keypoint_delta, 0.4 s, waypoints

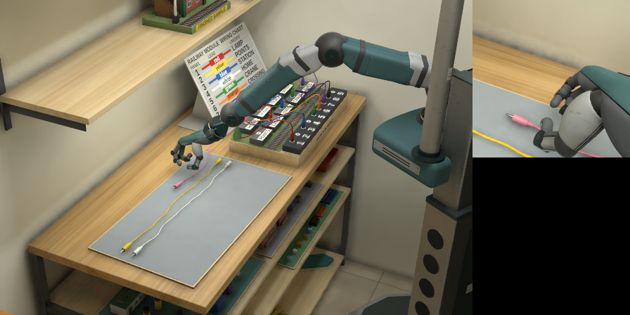R -158 1229 1949, -25 91 -34, -81 0 58, 11, tips 18 28 106, 18 65 108, 6 43 75. Base. Camera 2102, 0 52 85, 100 0 0

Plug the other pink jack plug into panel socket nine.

R498507494500498494493499500t499500500i500500500m500500501 B500500500
